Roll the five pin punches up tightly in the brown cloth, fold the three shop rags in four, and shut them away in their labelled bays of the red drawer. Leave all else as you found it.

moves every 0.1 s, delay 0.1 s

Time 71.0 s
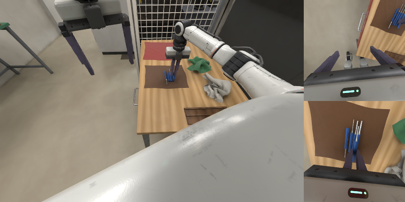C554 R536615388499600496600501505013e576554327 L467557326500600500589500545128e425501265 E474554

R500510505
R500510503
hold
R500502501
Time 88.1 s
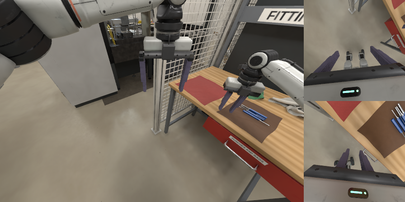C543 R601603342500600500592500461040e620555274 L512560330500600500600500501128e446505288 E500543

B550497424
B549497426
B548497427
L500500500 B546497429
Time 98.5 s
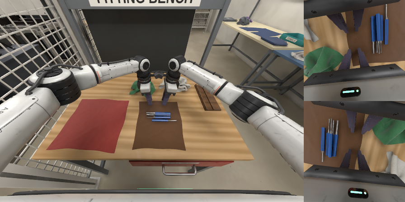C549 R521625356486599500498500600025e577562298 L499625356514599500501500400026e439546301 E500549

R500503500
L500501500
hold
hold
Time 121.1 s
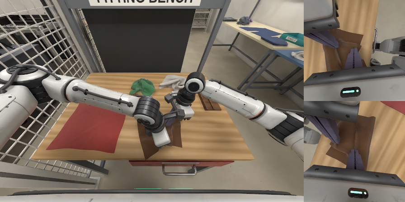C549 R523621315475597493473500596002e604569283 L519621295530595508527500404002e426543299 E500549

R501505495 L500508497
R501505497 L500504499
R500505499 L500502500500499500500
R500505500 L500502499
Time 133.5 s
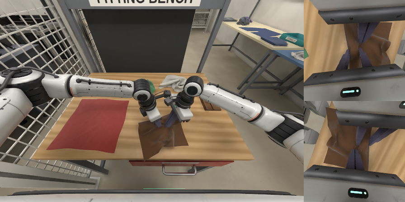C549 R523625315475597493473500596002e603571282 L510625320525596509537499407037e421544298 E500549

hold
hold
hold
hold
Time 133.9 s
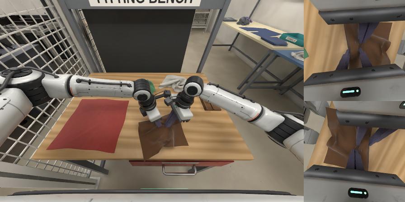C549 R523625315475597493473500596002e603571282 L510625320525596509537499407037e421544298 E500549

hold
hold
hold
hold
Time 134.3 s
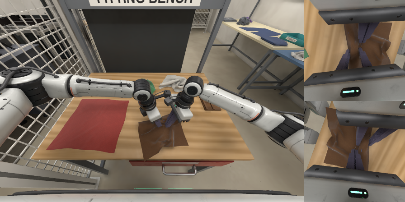C549 R523625315475597493473500596002e603571282 L510625320525596509537499407037e421544298 E500549

hold
R501500499500494500511
R501499498500489500500
R501499498500492500500
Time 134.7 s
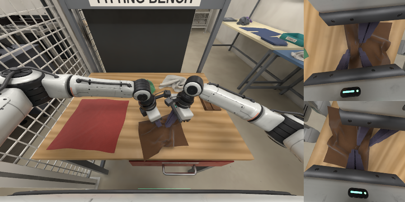C549 R523625315475597492467500595002e603570283 L510625320525596509537499407037e421544298 E500549

hold
R500495499
R501489498
R501487498
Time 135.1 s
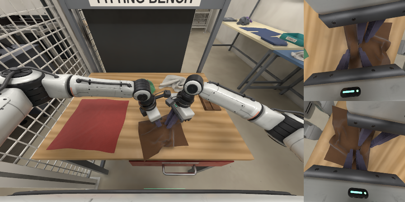C549 R523623314476597491463500593013e603570283 L510625320525596509537499407037e421544298 E500549

R500489497500500501500
R495494487503499505500
R490499477506499509500
R488502473507499511500 L499503500
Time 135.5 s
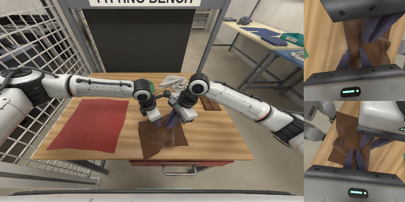C549 R522620310471596494462495592013e606569282 L510625320525596509537499407037e422544298 E500549

R487502473508499511500
R487502472508499511500
R488502473507499511500
R493504483
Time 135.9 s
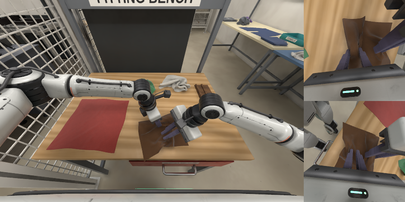C549 R516620297456589505464477590013e615573271 L510625320525596509537499407036e421544298 E500549

R497506493
R498507498
R499508499500500501500
R499508499
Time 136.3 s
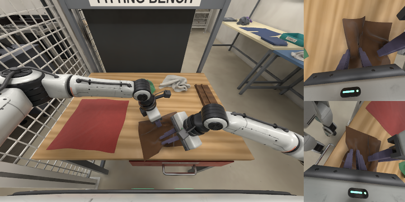C549 R515623294452588506464474590013e617575266 L510625320525596509537499407036e421544298 E500549

R500507498
R501504496
R504502494
R505501493
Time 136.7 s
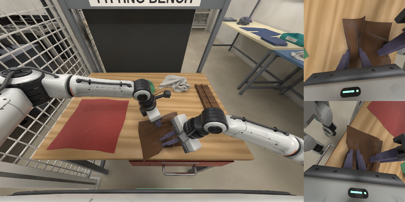C549 R515625293452587507464473590012e618575264 L510625320525596509537499407036e422544298 E500549

R506501493
R506501493
R505501493
R505501493
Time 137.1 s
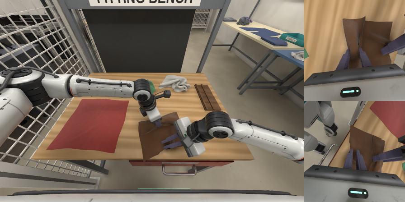C549 R518625290452587507465473590012e621574261 L510625320525596509537499407036e421544298 E500549

R505500493
R506495495
R506489500
R505486502
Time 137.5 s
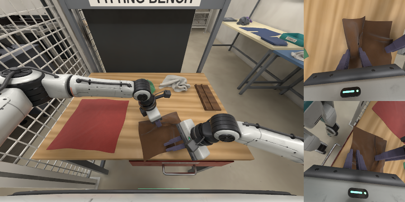C549 R520623287452587507465474590013e623573259 L510625320525596509537499407036e421544298 E500549

R505488501
R503493501
hold
hold
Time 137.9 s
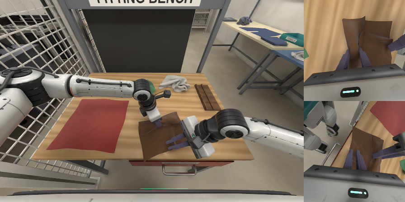C549 R522619288452587507465474590013e625570259 L510625320525596509537499407036e421544298 E500549

R500500500
hold
hold
hold
hold
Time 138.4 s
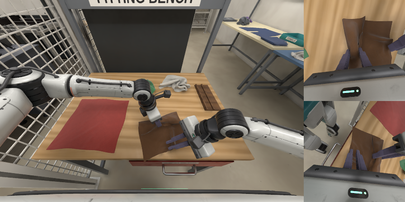C549 R522619288452587507464474590013e625570259 L510625320525596509537499407036e421544298 E500549

hold
hold
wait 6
R504495506498500497509 L500503500504500502500
R508490512497501494517 L500502500507500504500
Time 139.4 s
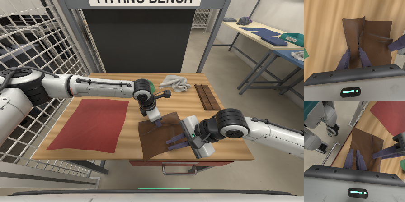C549 R522619288452588506464474590013e625570259 L510625320525596510537500407036e421544298 E500549

R510488514497501492500 L501502500508500504500
R510488514496501492527 L502502500508500504500
R509489518494501493500 L501501500508500504500
R507491522492500493511 L500501500508500503492
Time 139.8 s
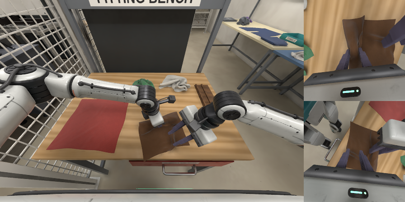C549 R526613294462593502463484592040e621567267 L511625320519596521537513408036e425542299 E500549

R506492524491500492500 L500501500508500503500
R505492522491500493500 L500500500508500503500e510495502
R503495513495500496500 L500500499508500504500
L500499499509500504500
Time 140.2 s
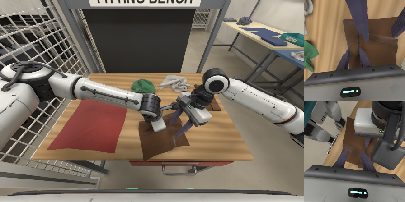C549 R529610304472595489463499593050e613565278 L511625319515593533536526410036e428541300 E500549

L500499499508500503500
R500500503499501499503 L500498500508500503500
R497499513495500497500 L500498499508500503500
R494498523491500494506 L501498499508500503500
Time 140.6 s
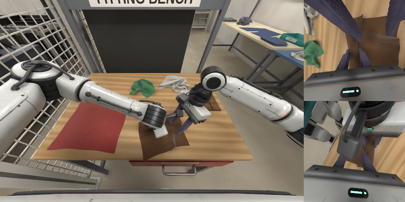C549 R528610305474596487463502593050e611565279 L511624319510589544534539414036e433541301 E500549

R493498527489500493500 L501498499508500503500
R494498525489500494500e468487527 L500498499508500503500
R497498515493500496500e481488517 L500498499508500503500e515498501
Re494494506 L500498499508500503500
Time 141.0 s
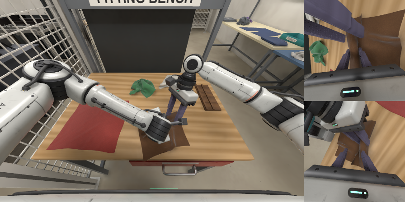C549 R526609316483594472464521591056e598561290 L511623318506584555532550420036e439540301 E500549

R500500500 L501498499507500503500
L501498499507500503500
L501498499510500504500
L500498499512500504500
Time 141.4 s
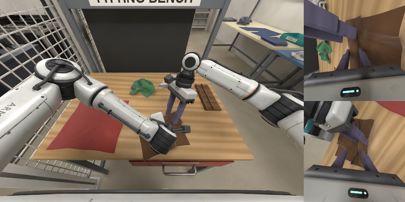C549 R526608316483594471464521591056e596559292 L511622318502577564529561426036e446540301 E500549

L501498499513500504500
R499500502499500499500 L501498499512500505500
R496501510494500498500e484490511 L500498499510500504500
R492501519489500496500e469481519 L500498500508500503500
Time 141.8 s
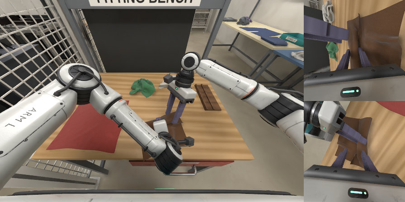C549 R525609317484594470464523590056e596559292 L512621317497564577524575439036e456543300 E500549

R491500524488500495500e457479522 L500499500506500502500
R491499522488500495500e453480518 L500499500506500502500
R495499514493500497500e469486510
hold
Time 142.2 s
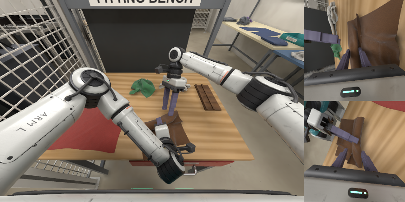C549 R521608326490587452466542584056e578551300 L512621317495556583521582446036e462545299 E500549

hold
hold
R499507499501500500500
R499514497503500501500
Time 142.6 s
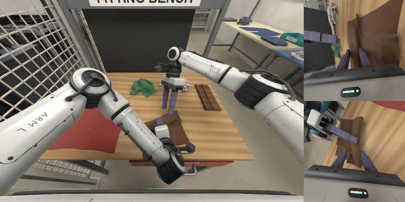C549 R521609327491588453466542584056e576549301 L512621317495556583521582446036e462545299 E500549

R499517497504500501500
R499516497503500501500
R499514496 L500499500501500500500
R499511496
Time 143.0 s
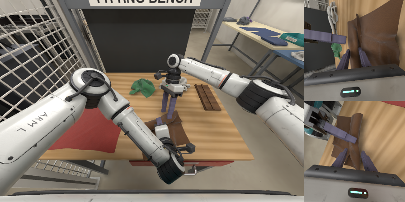C549 R521616325490589457466538586056e579553300 L512621317495556583521581446036e462545299 E500549

R499510495
R499510495
R499510495
R499509495500500500495
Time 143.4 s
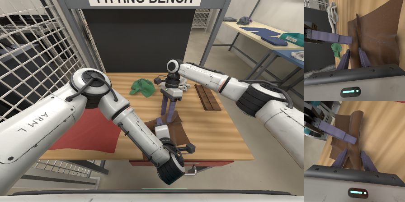C549 R521620323490589457466538586056e580556299 L512621317495556583521582446036e462545299 E500549

R499506497
R500502498500500500493
R500500498500500500494
R501500498
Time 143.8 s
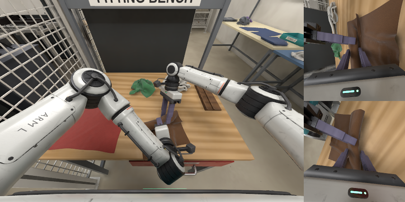C549 R520623322490590457465538586045e580557298 L512621317495556583521582446035e462545299 E500549

R501500498500500501494
hold
R500500498500500500495
R500500498
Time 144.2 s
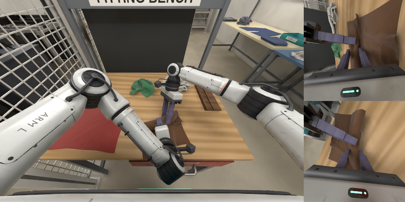C549 R521623321489590457465537586035e582557298 L512621317495556583521582446035e462545299 E500549

hold
hold
R500500499500500500493
hold
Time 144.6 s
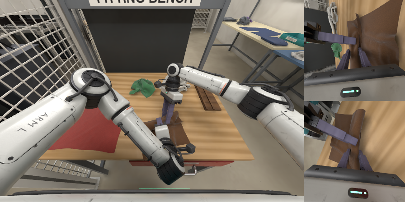C549 R521623321489590457465537586030e582557298 L512621317495556583521582446036e462545299 E500549

hold
R500500500500500500493
hold
hold
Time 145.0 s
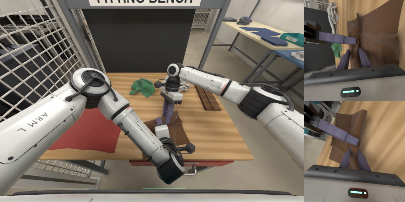C549 R521623320489590457465537586028e582557298 L512621317495556583521582446035e462545299 E500549

hold
R500500500500501500493
R500500500500501500504
R500500500500501499504
